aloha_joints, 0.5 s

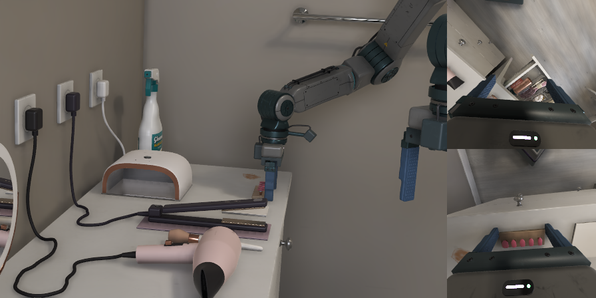R joints -15 41 93 40 -77 47, 358 -511 13, 0 0 -100, 71 70 0, 99. L joints 45 0 64 0 -109 0, 724 239 233, 0 0 -100, 0 100 0, 110. Torso joints 880. Camera 1534 801 499, -60 -77 -22, -79 61 5
[0.785, 0.000, 1.110, -0.002, -1.894, 0.000, 1.00, -0.265, 0.714, 1.620, 0.704, -1.342, 0.825, 0.90, 0.880]

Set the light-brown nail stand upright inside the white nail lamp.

[0.785, 0.000, 1.110, -0.002, -1.894, 0.000, 1.00, -0.262, 0.743, 1.649, 0.731, -1.367, 0.871, 0.87, 0.880]
